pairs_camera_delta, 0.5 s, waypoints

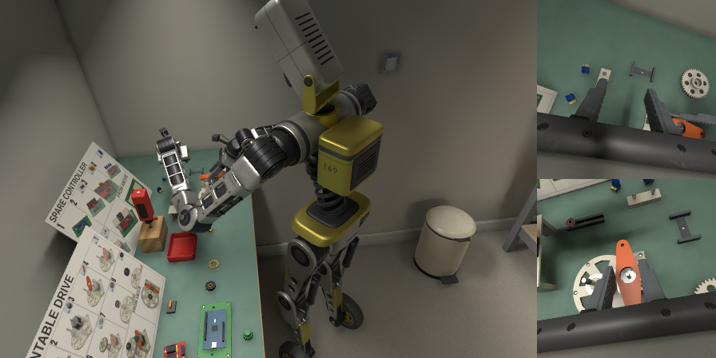R -228 -25 1399, -66 62 41, -9 -61 79, 33. L -358 -72 1371, -8 17 98, 98 -15 10, 52. Base. Camera 902, -6 -79 -61

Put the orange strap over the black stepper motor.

R: position x=+2 y=+9 z=+7 grip=-10
